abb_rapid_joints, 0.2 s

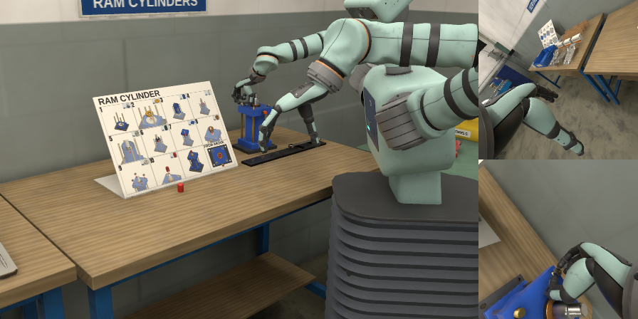R joints 120 107 -119 111 -132 69 -127, 486 -491 158, 0 0 -100, 82 -58 0, 10, tips 15 23 90, 14 56 92, 6 37 62. L joints 74 147 -50 132 129 -69 57, 328 436 308, 0 0 -100, -94 -35 0, 81, tips 13 10 103, 18 -89 104, 3 -90 105. Torso joints 203. Base. Camera 346 1295 576, 8 -94 -33, -100 -9 1
T_ROB_R: MoveAbsJ [120.3,107.2,-119.4,111.3,-132.4,68.5,-127.3], vmax, fine, tool0;
T_ROB_R: g_MoveTo 10.3;
T_ROB_R: Set_thumb [14.6,23.2,90.2];
T_ROB_R: Set_index [14.4,55.7,91.7];
T_ROB_R: Set_middle [5.5,36.6,62.2];
T_ROB_L: MoveAbsJ [73.7,146.9,-49.8,131.5,128.8,-69.4,57.3], vmax, fine, tool0;
T_ROB_L: g_MoveTo 80.6;
T_ROB_L: Set_thumb [12.7,10.3,103.3];
T_ROB_L: Set_index [17.8,-89.0,104.3];
T_ROB_L: Set_middle [3.4,-89.5,105.2];
Set_torso [202.7];
Set_base [0.0,0.0,0.0];

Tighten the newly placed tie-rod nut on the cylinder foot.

T_ROB_R: MoveAbsJ [120.0,106.2,-119.0,111.3,-134.1,71.8,-123.6], vmax, fine, tool0;
T_ROB_R: g_MoveTo 5.1;
T_ROB_R: Set_thumb [14.5,26.5,90.1];
T_ROB_R: Set_index [15.2,51.2,91.5];
T_ROB_R: Set_middle [5.5,36.6,62.4];
